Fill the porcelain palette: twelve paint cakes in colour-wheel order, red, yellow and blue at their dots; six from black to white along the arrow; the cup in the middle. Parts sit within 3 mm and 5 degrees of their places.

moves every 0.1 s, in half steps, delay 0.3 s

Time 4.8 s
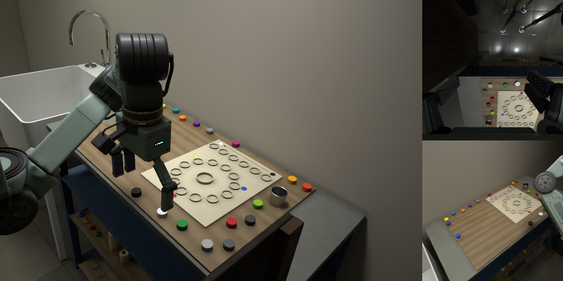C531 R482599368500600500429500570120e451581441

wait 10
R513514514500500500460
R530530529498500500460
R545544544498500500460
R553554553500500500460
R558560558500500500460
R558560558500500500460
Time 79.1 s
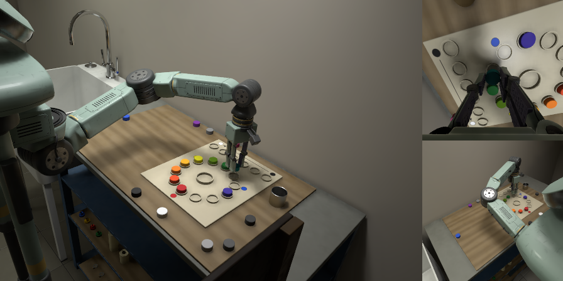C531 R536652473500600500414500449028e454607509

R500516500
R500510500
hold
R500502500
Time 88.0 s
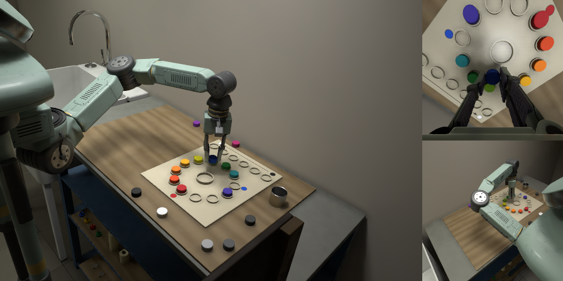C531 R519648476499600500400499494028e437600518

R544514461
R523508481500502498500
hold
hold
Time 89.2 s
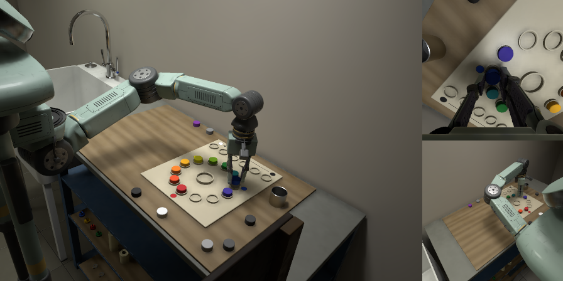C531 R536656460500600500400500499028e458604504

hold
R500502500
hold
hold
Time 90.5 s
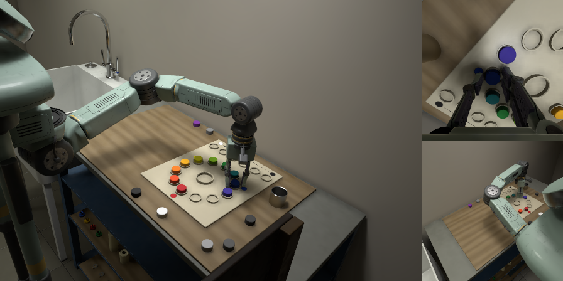C531 R536659460500600500400500499038e458606505

R475474572500486500504
R467490594500482500500
R464498598500480500500
R464500600500478502500
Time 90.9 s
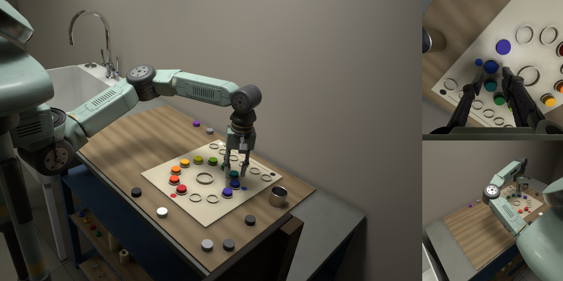C531 R534651465500600500400500496038e456603506

R465500596500478502500
R466500598500478500500
R464500600500478500500
R466500598500478502500
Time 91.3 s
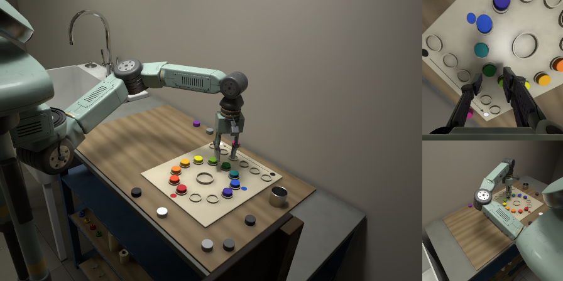C531 R527650487500600500402500480042e443602515

R466500598502478502500
R466500598502478500500
R464500600500478500500
R466502598500480500500
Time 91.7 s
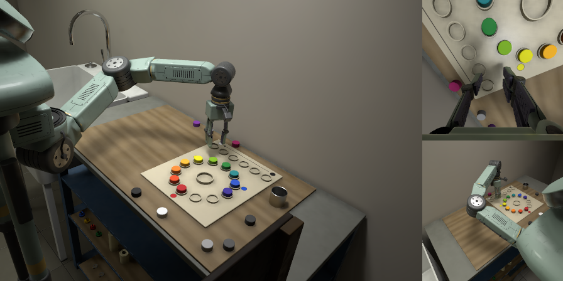C531 R519650508500600499407500464042e431603522

R464502600502478502500
R464500600502478502500
R466500598500478500500
R466506598500478500500
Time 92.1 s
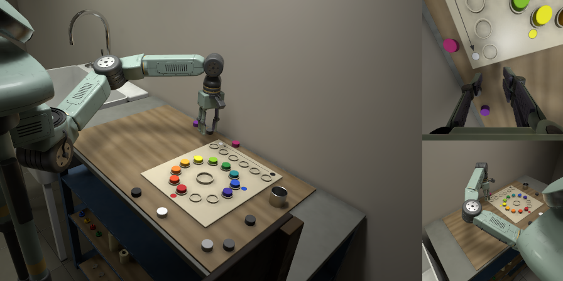C531 R511651530500600500414500449042e422604525

R465514596502480500500
R474516576502482500500
R483514550502484500500
R490508524502490500500
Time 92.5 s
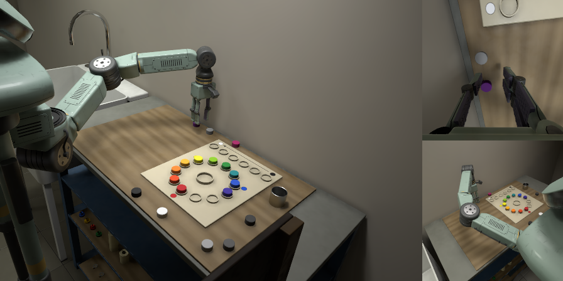C531 R503651552500600499424499436042e418606527

hold
hold
R502500500
R502502500
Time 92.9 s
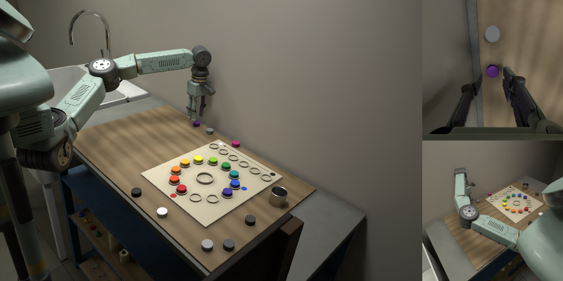C531 R500654561500600500430500429042e417608528

R504516499
R504530497
R502530498
R500522500500500500480
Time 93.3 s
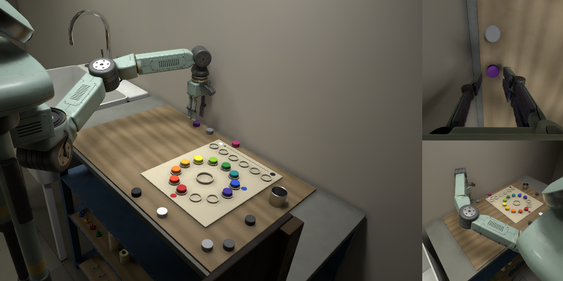C531 R500654561500600500430500429042e417608528

R500514500
R500510500
hold
hold
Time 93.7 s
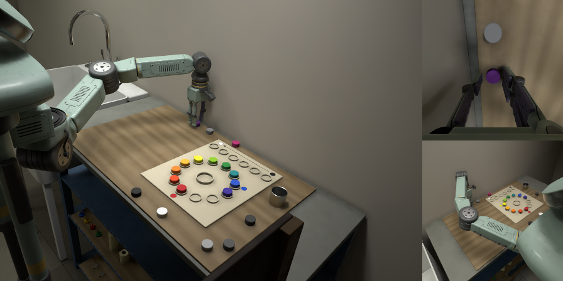C531 R500660561500600500430500429038e416610529

R501478496
R503454485498500500491
R508442456500496500500
R511446429500494502500e495460485
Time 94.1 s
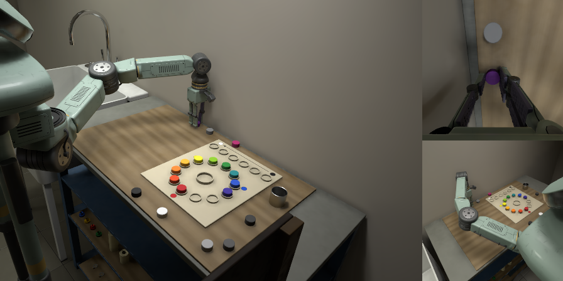C531 R500660561500600500430500429028e416611529

R514466410500494502500e493464487
R516484399498492500500
R515494395498490500500
R515498395498492500500
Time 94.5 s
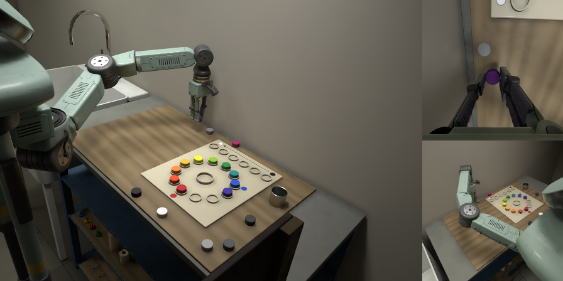C531 R502649550500600501432500427028e416604527

R517500395498492500500e511500496
R517500395498492500500e520512500
R517500397498490500500
R517500395498490500500
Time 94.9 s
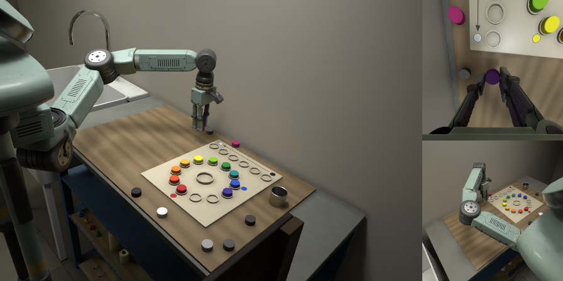C531 R505648527500600501437500422028e416599525

R517500393500492500500e535502489
R517500395500492500500e541516492
R515500397498492500500e544508488
R515498397498492500500
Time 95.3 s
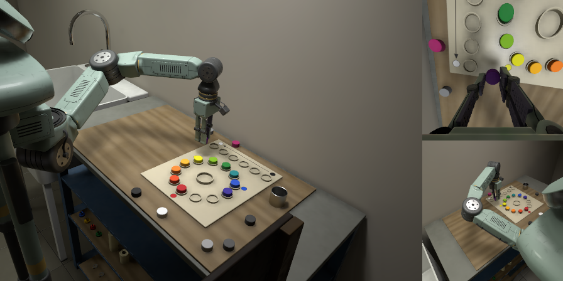C531 R509648504500600500443500418028e421599524

R515500397500492500500
R517500395500490500500e559510477
R517500395498490500500e561518476
R517502397498492500500e558500465
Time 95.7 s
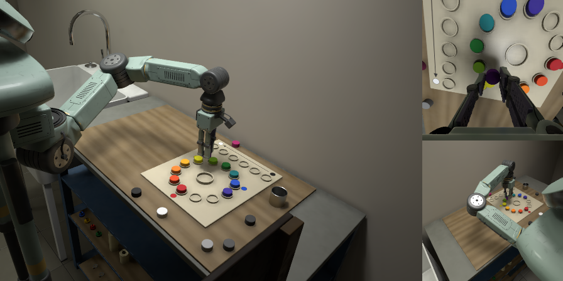C531 R513648481500600500448500415028e431600521

R515506397500492500500e555492459
R514510402500492498500e555496457
R513514418500492498500e549512466
R508514448498494500500e539526480
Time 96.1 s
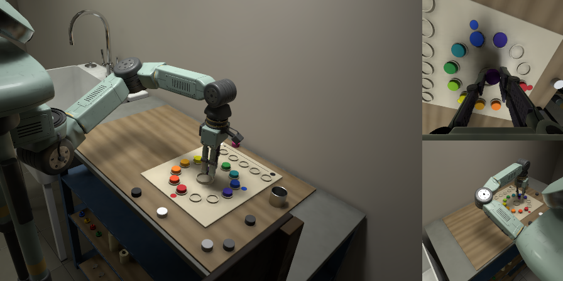C531 R516648458499600500454500411028e444600514

R503510473498496500500e523522492
hold
hold
hold
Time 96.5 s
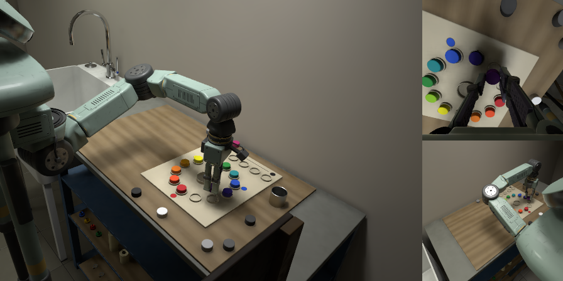C531 R519651443500600500459500409028e455602506

R502514500
R502530500
R500530500
R500524500
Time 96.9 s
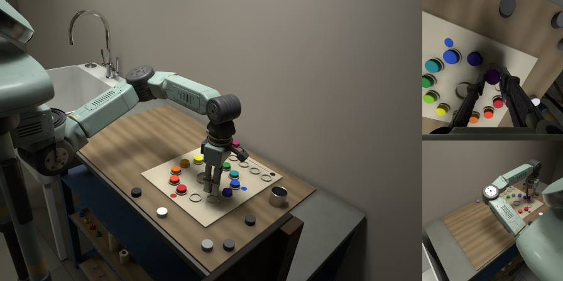C531 R519652442500600500459500409028e455603506

R500516500
R500512500
hold
hold
